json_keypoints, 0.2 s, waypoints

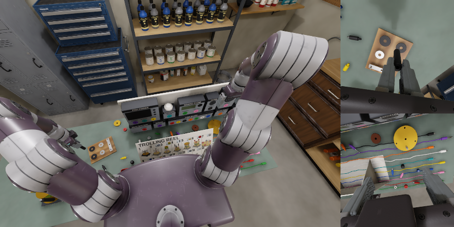R 347 -402 353, 0 0 -100, 0 -100 0, 94. L 373 455 172, 1 0 -100, 85 52 1, 15. Base. Camera 11 -15 895, 53 -12 -84, -22 -98 0
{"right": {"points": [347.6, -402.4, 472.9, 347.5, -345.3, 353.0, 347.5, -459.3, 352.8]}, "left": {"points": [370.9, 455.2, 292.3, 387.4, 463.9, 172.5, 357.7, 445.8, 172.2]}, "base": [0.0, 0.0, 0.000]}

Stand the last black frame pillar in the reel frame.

{"right": {"points": [347.5, -402.0, 473.0, 347.4, -345.0, 353.0, 347.5, -459.0, 353.0]}, "left": {"points": [331.8, 504.6, 309.6, 341.0, 510.2, 189.6, 323.9, 499.8, 189.5]}, "base": [0.1, -0.1, 0.000]}
